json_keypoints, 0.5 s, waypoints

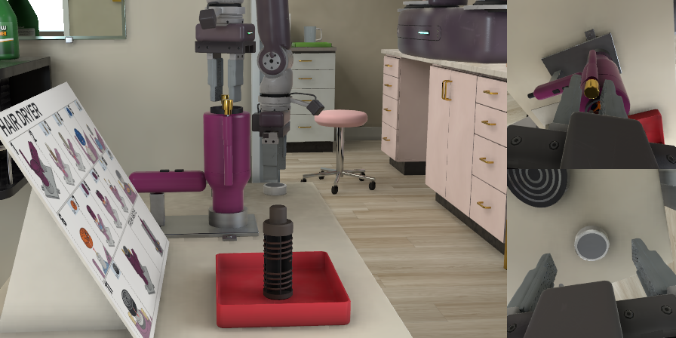R 357 -267 53, 0 -1 -100, -26 -97 0, 94. L 463 -67 228, 1 0 -100, -86 52 -1, 26. Base. Camera 499 1253 361, -6 -98 -20, -100 7 0
{"right": {"points": [356.2, -266.4, 173.0, 371.3, -212.0, 52.8, 342.0, -321.9, 53.3]}, "left": {"points": [461.9, -67.0, 347.5, 442.8, -55.1, 227.4, 482.4, -79.1, 227.6]}, "base": [0.0, 0.0, 0.000]}

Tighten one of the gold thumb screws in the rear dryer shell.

{"right": {"points": [356.2, -267.3, 173.1, 371.3, -213.0, 52.9, 342.0, -322.9, 53.4]}, "left": {"points": [461.4, -66.6, 348.0, 441.7, -78.3, 228.0, 481.9, -55.4, 228.1]}, "base": [-0.1, 0.1, 0.000]}
